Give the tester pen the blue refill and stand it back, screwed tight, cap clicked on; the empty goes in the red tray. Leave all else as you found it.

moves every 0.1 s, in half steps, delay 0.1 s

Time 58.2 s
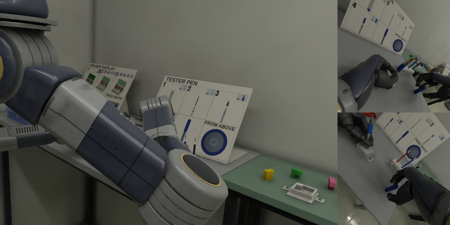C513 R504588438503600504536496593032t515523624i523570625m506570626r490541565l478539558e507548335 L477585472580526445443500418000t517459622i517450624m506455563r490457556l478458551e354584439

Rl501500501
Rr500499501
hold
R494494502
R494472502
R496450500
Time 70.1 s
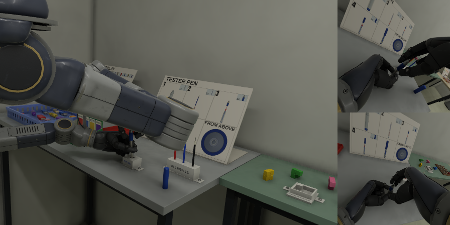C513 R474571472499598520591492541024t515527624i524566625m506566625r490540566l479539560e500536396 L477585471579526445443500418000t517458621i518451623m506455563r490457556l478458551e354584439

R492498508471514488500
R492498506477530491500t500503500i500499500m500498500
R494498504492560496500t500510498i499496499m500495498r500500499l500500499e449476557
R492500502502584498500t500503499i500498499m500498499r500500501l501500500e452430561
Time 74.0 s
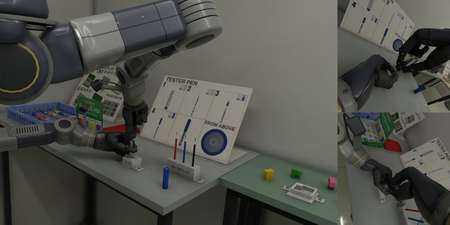C513 R475572472507600500482501598000t517540623i524557626m505550623r490542557l478541551e509490383 L477585471579526445443500418000t518458621i518451623m506455563r490457556l478458551e354584439

R494498504496438500500t499508497i498492497m501498499r500501499l500501499e529594482
R492496502496432500500t498509497e523630491
R492496502496426500500t498512496i498491497e505628510
R492498502494420500500t499514495i498490497m500497499r500501500e482606535
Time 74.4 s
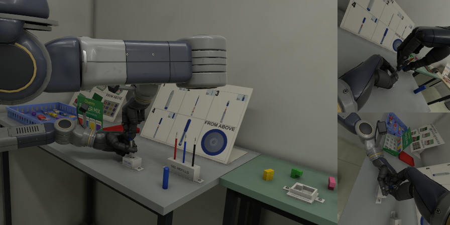C513 R475571473507600501438504578000t518539624i524557626m506549623r490542556l478542551e513513381 L477585471579526445443500418000t518458621i518451623m506455563r490457556l478458551e354584439

R492498500492406498500t499515494e466566560
R492498500492394498500
R492500500490390499500i497490496
R490498499492408498500
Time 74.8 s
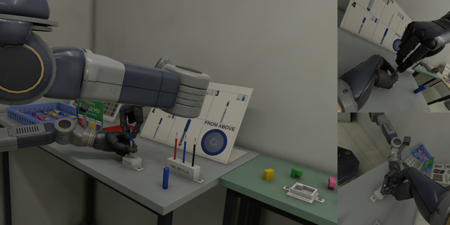C513 R475571473506600501401506515000t518540623i525557626m506550624r490543556l478542550e503521397 L477585471579526445443500418000t518458621i518451623m506455563r490457556l478458551e354584439

R490498499494448498500
R492496496
hold
hold
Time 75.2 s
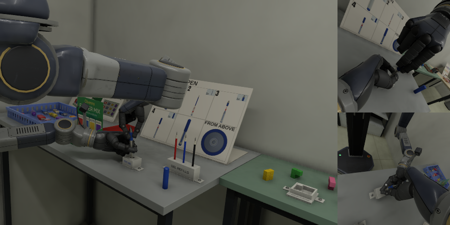C513 R475571473506600501400506492000t518539624i524556626m506549624r490543556l478542550e498520404 L477585471579526445443500418000t518458621i518451623m506455563r490457556l478458551e354584439

R494498500500500500500
hold
hold
L481500519
R494498500500500500500
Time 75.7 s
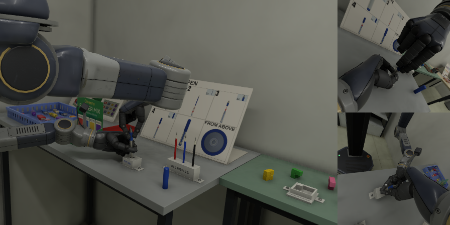C513 R475571474505600501400505492000t518539624i524557626m506549624r490543556l478542550e498521404 L477585471579526445443500418000t518458621i518451623m506455563r490457556l478458551e354584439

Rt498515494i498491497
Li506529481
Lt502473484
Rt498512496i498493498m500498499
Rt499505498i499497499m500499499 Lt502472484i506530480
Rt500499500i500501500m500501500 Lt502473484i506529480
Rt500498500i500502500m500502500 Lt502472484i506530480
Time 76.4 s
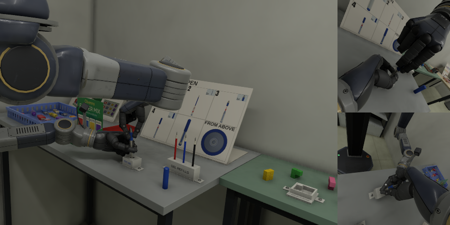C513 R475571474504600501400505492000t518539624i525557626m506550624r490543556l478542550e498521403 L477585471579526445443500418000t518457621i518451623m506455563r490457556l478458551e354584439

Rt500497500i500503500m500503500
Rt500497500i500504500m500505500
Rt498488500i499511499m500517501r500500503l500499501
Rt498490500i499509499m500521501r500499504l501498505
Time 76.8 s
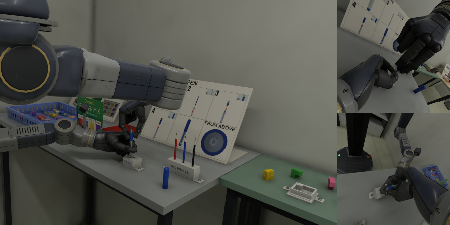C513 R475571474505600501400505492005t518536624i525560626m506552623r490543556l478542550e498521404 L477585471579526445443500418000t518457621i518452623m506455563r490457556l478458551e354584439

Ri499505499m500517501r500496505l500498504
Rt499498500m500504501r500498505l501499506
R494500502500504498500r500500504
R494500500500540496500m501497500r500501503l501499504
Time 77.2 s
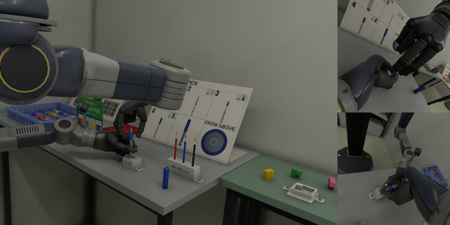C513 R475571473505600501400505493029t516526624i524568625m506571625r490540562l478540557e498521403 L477585471579526445443500418000t517457621i518452623m506455563r490457556l478458551e354584439

R494500496502580496500r500500502l500500502e556514425
R494498494506600498500m500499500l500500501
R494498496508602500500r500499501e551504411
R492498498508596502500
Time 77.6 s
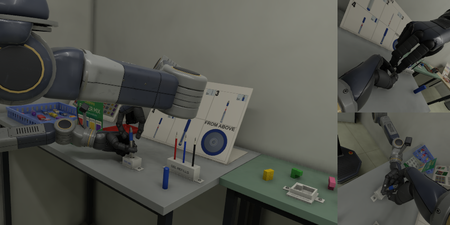C513 R475572473507600500413507549028t516526624i524568625m506569625r490541565l479539559e510523386 L477585471579526445443500418000t517457621i518452623m506455563r490457556l478458551e354584439

R492498500508588502500r500500501
R492498500506584500500
R492498500506580500500e507492484
R492498500506578500500e496534498
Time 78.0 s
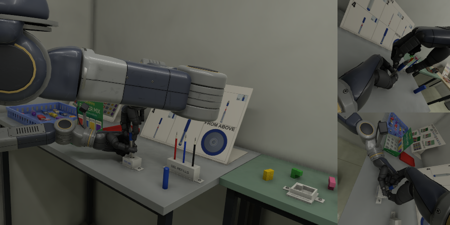C513 R475571472507600500461503592028t516526624i524568625m506569625r490540566l479539559e514519378 L477585471579526445443500418000t517457621i518452623m506455563r490457556l478458551e354584439

R490498503506584500500e481578515
R492498502508596500500e468572538
R494500502508604500500e463538556
R496498502506606500500
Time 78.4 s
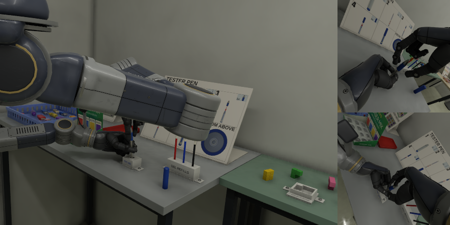C513 R474571472506600501527497596028t516526624i524568625m506569625r490540566l479539559e508532385 L477585471579526445443500418000t517457621i518452623m506455563r490457556l478458551e354584439

R496498500508582506500
R496500498515548513500
R500500496517528517500e501522484
R500500496519522517500
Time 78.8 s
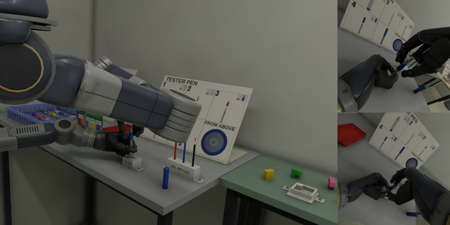C513 R474571473500600508571494570028t516526624i524568625m506569625r490540566l479539559e504536389 L477585471579526445443500418000t517457621i518452623m506455563r490457556l478458551e354584439

R496500498521520515500
R496500498521522515500
R496500496521522515500
R496502496523520515500
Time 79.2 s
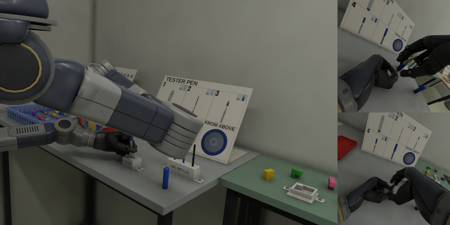C513 R474571472490596525582494557028t516526624i524568625m506569625r490540566l479539559e504543384 L477585471579526445443500418000t517457621i518452623m506455563r490457556l478458551e354584439

R496502496525520513500e496532472
R496500496525520513500
R494500496525522511500
R494502498525522511500
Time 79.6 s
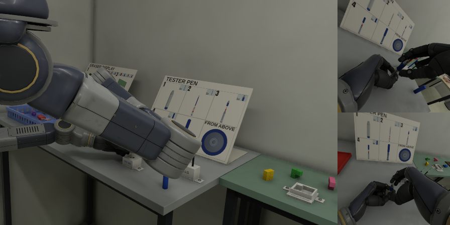C513 R474571472486589544590493542028t516526624i524568625m506569625r490540566l479539559e502551379 L477585471579526445443500418000t517457621i518452623m506455563r490457556l478458551e354584439

R494504498525520509500
R494504496524520507500e485530479
R492502496526522506500
R494502498528522506500
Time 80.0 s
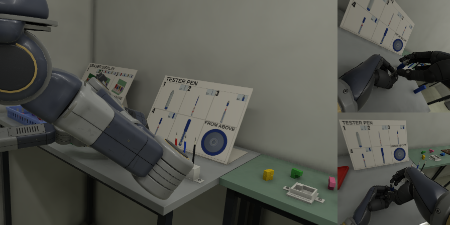C513 R474572472488579560596493528028t516526624i524568625m506569625r490540566l479539559e499556375 L477585471579526445443500418000t517457621i518452623m506455563r490457556l478458551e354584439

R492504498526520504500
R492502498526520502500e479528489
R492502498528522502500e478526493
R492504498528522500500
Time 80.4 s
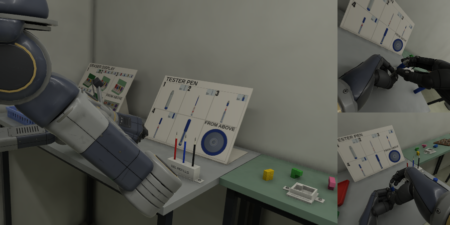C513 R474572472496565576599493511028t516526624i524568625m506569625r490540566l479539559e494563372 L477585471579526445443500418000t517457621i518451623m506455563r490457556l478458551e354584439

R490504499528522500500
R490504499528520498500
R492502500518514499500
R494500500508506500500
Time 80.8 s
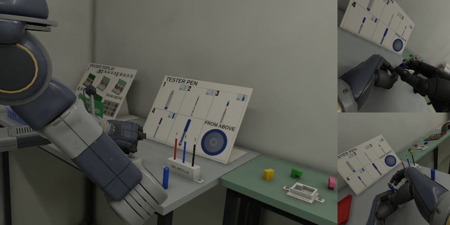C513 R474572471511545588599493492028t516526624i524568625m506569625r490540566l479539559e487570371 L477585471579526445443500418000t517457621i518451623m506455563r490457556l478458551e354584439

hold
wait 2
R494498502
hold
hold
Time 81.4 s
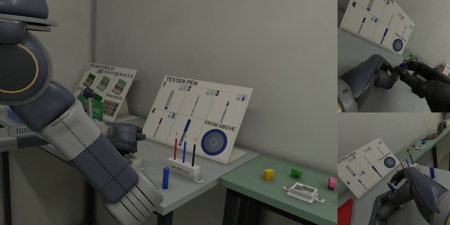C513 R474572472512544589599493490028t516526624i524568625m506569625r490540566l479539559e487570371 L477585471579526445443500418000t517457621i518452623m506455563r490457556l478458551e354584439

hold
R494498500500500498500i500501500
R494496498498500496500t500507499i499497500m500497499r500500499l500500499
Rt499501500i500499500m500499500r499500500l500500501
R494498500500500498500t500508498i499496499m500496499r500500499l500500499
Rt500497501i500500501m500500501r500500501l500500501
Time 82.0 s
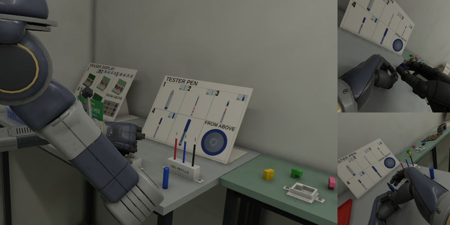C513 R474572471513544589599491490022t515530623i523566625m506567625r490540566l478539559e487570372 L477585471579526445443500418000t517457621i518452623m506455563r490457556l478458551e354584439

Rt500501501i500497501m500496501
Rm500496501
Rt500504501i500494500m500495500
Rt500504500i500494500m500494500
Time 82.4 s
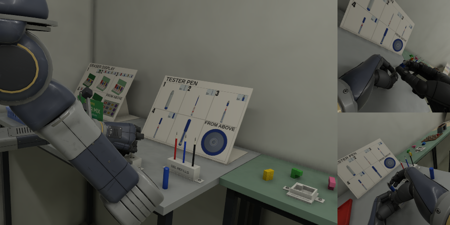C513 R474572471513544589599491490017t515531625i523563626m506562626r490540567l478539560e487570371 L477585471579526445443500418000t517457621i518452623m506455563r490457556l478458551e354584439

Rt500505500i500494500m500494500
Rt500506500i500495500m500494500
Ri500499499m500500499
Rt500501500i500496499m500498499
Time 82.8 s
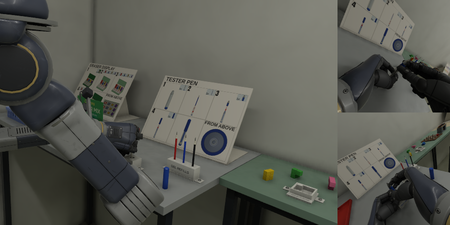C513 R474572471513544589599491490008t515536625i524559626m506558626r490540567l478539560e487570371 L477585471579526445443500418000t517457621i518452623m506455563r490457556l478458551e354584439

Rt501515494i498489496m500491495r500500498l501500498
Rt503529486i497482493m499483492r500500497
Rt505538479i495477490m498480489r500500497l501500497
Rt505536480r500500497
R496498502500492500500r500500497l501500497
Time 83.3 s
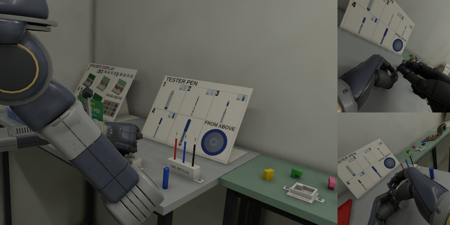C513 R474572471513544589599491490003t515539624i526558626m508557625r490540564l479539557e487570371 L477585471579526445443500418000t517457621i518452623m506455563r490457556l478458551e354584439

R498496504498476500500t506534481i493478489m497480489r500500497e532484464
R500496504498466498500i492477489r500500497l500500498
R502498504498462498500t507533481r500500497l500500498
R500500502496462500500e551460447
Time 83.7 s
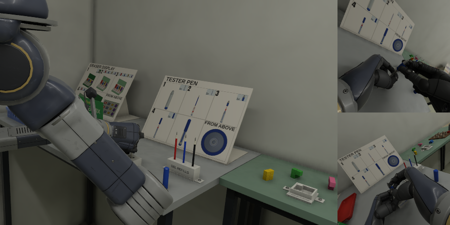C513 R474572471497545589599491508003t513539623i525558626m506557625r490540560l479539554e495566362 L477585471579526445443500418000t517457621i518452623m506455563r490457556l478458551e354584439

R500500504496462500500t509534481r500501498l500501498
R500500504498462498500
R498498504498462498500
R498498506496464500500i493477488r500501499l500501499e544436473
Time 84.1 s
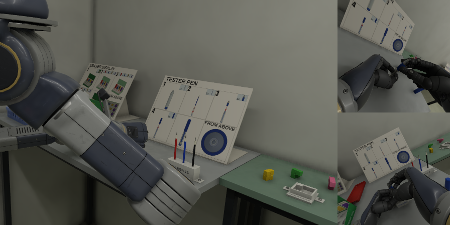C513 R475572471472547584593491536003t514539623i526558626m505557625r490541558l479540552e504555353 L477585471579526445443500418000t517457621i518452623m506455563r490457556l478458551e354584439

R498498506496464500500
R498500506498462500500
R498500506498462500500i495476488r499501499l500501499
R496500504498472500500
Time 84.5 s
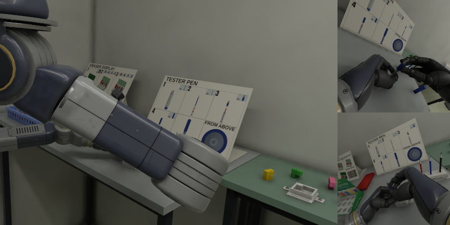C513 R475572471453549573582493557003t514539623i523558626m505557625r490541557l478541551e511544350 L477585471579526445443500418000t517457621i518452623m506455563r490457556l478458551e354584439

hold
R492500502
hold
hold
R494498500
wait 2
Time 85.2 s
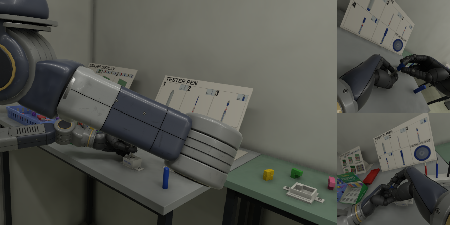C513 R476572471444550567574493567003t514539623i525558626m505557626r490542556l478542551e514537349 L477585471579526445443500418000t517457621i518452623m506455563r490457556l478458551e354584439

Rt509533482i494475488r500501499
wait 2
Lt502473484
Li506529481
Rt506524489i496482492m500485492
Rt502507498i499495498m500496498
Rt500499500i500501500m500501500
Rt500498500i499502500m499502500
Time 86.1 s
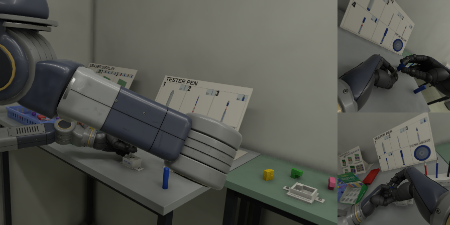C513 R476572471444550567574493567005t515538623i525559626m506557626r490543556l478542551e514537349 L477585471579526445443500418000t517457621i518452623m506455563r490457556l478458551e354584439

Rt500497500i499503500m499503500 Lt502472485i506530481
Rt500496500i499504500m499504500r500500501
Rt500491500i500507499m500509499r500499502l500499501
Rt500493501i500504499m501507500r500498506l501498505
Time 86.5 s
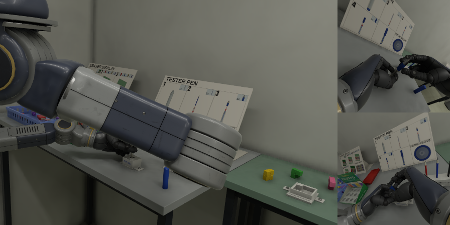C513 R475572471444549567574493567013t515534623i524564626m505562626r490543556l478542551e514537349 L477585471580526445443500418000t517458621i518451623m506455563r490457556l478458551e354584439

Rt500495501m501503500r500499504l500498504
Rm501500500r500499506l501498506
R496498502498500496500r500499505
R492498502489506489500l501500504
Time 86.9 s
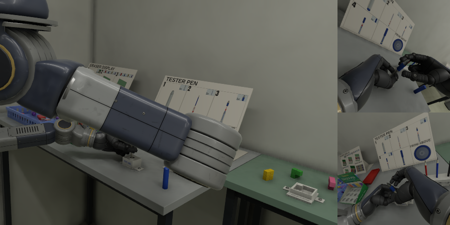C513 R475572471444550567574493567024t514528624i524567625m506567625r490541563l478539557e514536350 L477585471579526445443500418000t517458621i518451623m506455563r490457556l478458551e354584439

R488496505479510483500r500500502l500500502
R486494505475512479500r500500501
R490494505475514477500
R490496503475514479500e498432570
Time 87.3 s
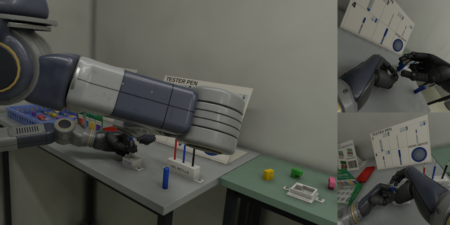C513 R475572472456565562578493562024t514528624i524567625m506567625r490540566l478539559e517522362 L477585471579526445443500418000t517458621i518451623m506455563r490457556l478458551e354584439

R490496503475514479500e494432568
R490494505475514479500e484440571 Le498500498
R490494507475514481500e480448567
R490496507473514482500e474452568
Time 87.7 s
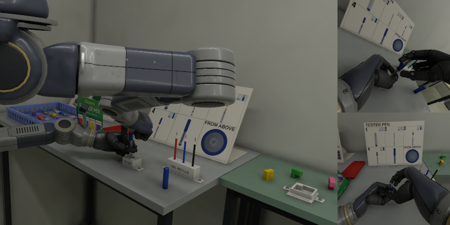C513 R475571472473581552583493555024t514528624i524567625m506567625r490540566l478539560e514509377 L477585471580526445443500418000t517458621i518451623m506455563r490457556l478458551e354584439

R490496507473514482500e472460564
R490496507473514484500e468466560
R490496507473514484500
R490496507473514484500
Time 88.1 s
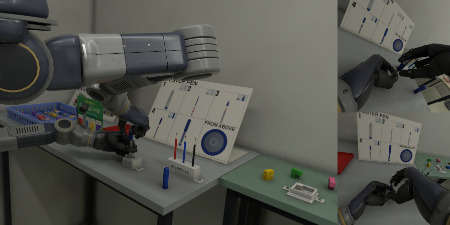C513 R474571472489593536588493547024t514528624i524567625m506567625r490540566l478539560e507501391 L477585471580526445443500418000t517458621i518451623m506455563r490457556l478458551e354585439

R490496507471514486500
R492498506471514486500
R492498506471514486500
R492498508471514486500e455494549
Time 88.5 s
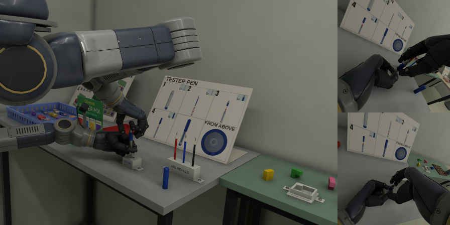C513 R474571472502599516592492539024t514528624i524567625m506567625r490540566l478539560e499500402 L477585471579526445443500418000t517458621i518451623m506455563r490457556l478458551e354584439

R492498508475522489500t501501500e451498549
R492498504488556495500t501508498i499496499m500497499r500500499l501500499e443514554
R494500502502590498500t501501500i500499500m500499500r500500501l501500500e439532554
R494500502508606500500t501508498i499496499m500496499r500500499l500500499e435538552
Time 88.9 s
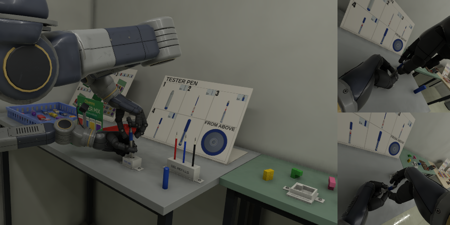C513 R474571473508600501599492509018t515532624i524565625m506565625r490540565l479539559e487502414 L477585471580526445443500418000t517458621i518451623m506455563r490457556l478458551e354584439

R496500502508608500500t501514495i499493498m500493497r500500497l500500498e433526544
R496498502508606500500t500498500i500501500m500501500r500500501l500500501
R496498502508596498500t499492502i501503501m500503501r500500502l500500501e440522530
R498498500504558498500t500490503m500504502r500500502
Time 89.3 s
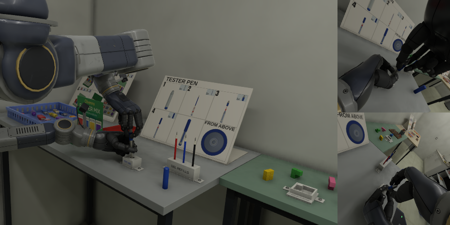C513 R473571473508600500575494434012t515535623i523562624m506562624r490540565l479539559e473508422 L477585471579526445443500418000t517458621i518451623m506455563r490457556l478458551e354584439

R496498502502518500500t500496501
hold
R498498500t500501500
Rt500506500i500496500m500496500
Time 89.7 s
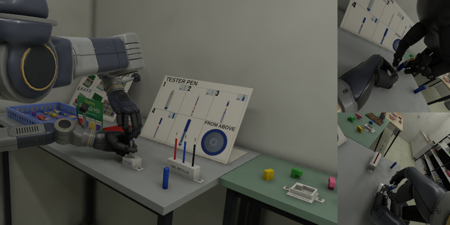C513 R474571473508600500563495423021t515529624i524564625m506565625r490540566l478539559e472508423 L477585471580526445443500418000t517458621i518451623m506455563r490457556l478458551e354584439

R496498502500500498500
R496500502500500496500t500505500i500496500m500495500
R496500500500498496500t500505500i500496500m500495500
Rt500504500i500496500m500495500
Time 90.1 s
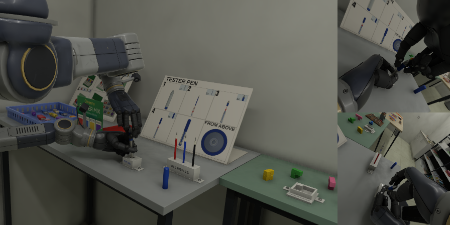C513 R474571473510600500564494423011t515534625i524560625m506560625r490540566l478539559e471508423 L477585471579526445443500418000t517458621i518451623m506455563r490457556l478458551e354584439

R496498500500498500500t500500499i500495500m500495500
R494498500500488500500t500499499i500495500m500495500e504488498
R494498500496450500500i500495500m500501500
R494498500492412500500m500499499
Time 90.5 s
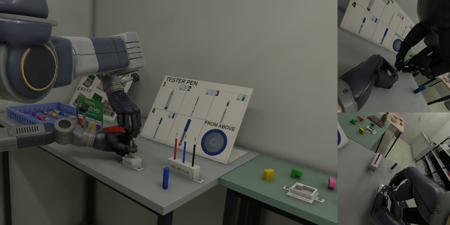C513 R474571473510600501570494429006t515534624i524555625m506556626r490540566l478539559e474505421 L477585471580526445443500418000t517458621i518451623m506455563r490457556l478458551e354584439

R494498500490396499500t500507499i499498499m500496498r500500499e552456467
R494498500490392499500t501513496i498495497m500493497r500500497l501500497
R494498498490392501500t501517494i498493496m499492496e557452452
R496498498490394501500i498493497r500500497
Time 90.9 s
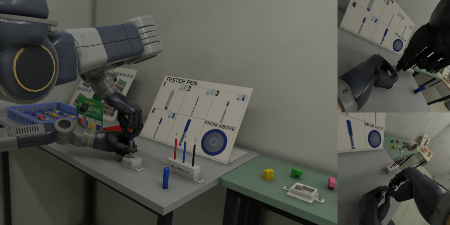C513 R474571473509600501600491500003t516536624i524553625m506555625r490540564l479539558e486495413 L477585471579526445443500418000t517458621i518451623m506455563r490457556l478458551e354584439

R496498498490394499500m499492496r500500497l501501497e560460436
R496498498490394499500r500500497
R498498498490394501500i498492497m500493497r500500497e563478420
R498498498490396501500t499514495r500500497l500500498
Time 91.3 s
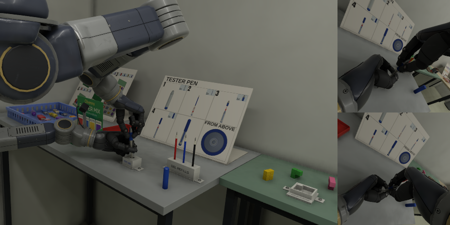C513 R474571473509600501575493566001t516537623i524554625m505553624r490540561l479540555e496489402 L477585471579526445443500418000t517458621i518451623m506455563r490457556l478458551e354584439

R498498500492410500500e540486433
R498498500492424500500e523486453
R498498500492432500500i497490496r500501498l500501499
R498500500494438502500
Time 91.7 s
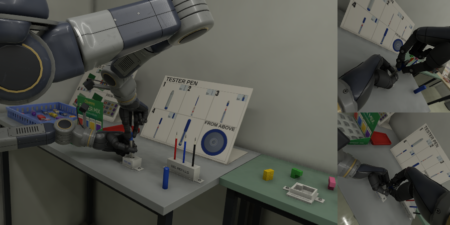C513 R474571472509600500509500600001t516539623i525555625m505554625r490540558l479540553e506486386 L477585471580526445443500418000t517458621i518451623m506455563r490457556l478458551e354584439

R498500502494442502500t501514495i497491496m500492496l500501499
R498498502494442500500i497491497r499501499l500501499
R496498502494440500500e531596482
R496498502494434502500e524626493
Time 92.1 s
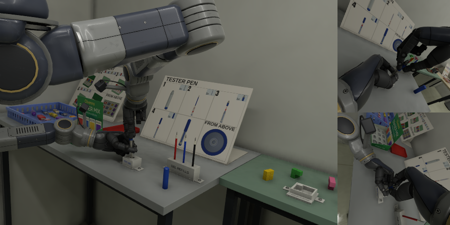C513 R474571473510600500464503593001t517539623i524556626m505553625r490541557l478541551e512499381 L477585471580526445443500418000t517458621i518451623m506455563r490457556l478458551e354584439

R496498502492428502500t499512495i498491496m501494497r500502499e505632510
R496498502492420500500t499510497i498492497m501495498e482610537
R496500502490406499500t499511496i498491496
R496500500488396499500t499513495i498490496m499494497
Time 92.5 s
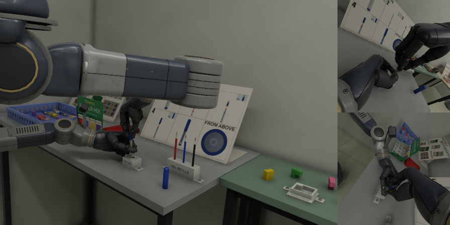C513 R475571473508600500420507559001t517538624i524556626m506553625r490543556l478542551e509520388 L477585471580526445443500418000t517458621i518451623m506455563r490457556l478458551e354584439

R496500500488392499500t498514495i498489496
R496498500492412500500m500493497
R496498500496454500500t499514495i497491497
R496498498t499512496i497493497m500494497
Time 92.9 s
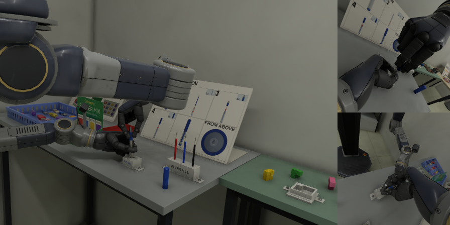C513 R475571473508600500400508494000t517538624i525555626m506553625r490543556l478542551e498520404 L477585471579526445443500418000t517458622i518451623m506455563r490457556l478458551e354584439

Rt499510496m500495497
Rt499512496i498491497m500494497
Rt500507498i499495499m500497499
Rt500501500i500499500m500499500
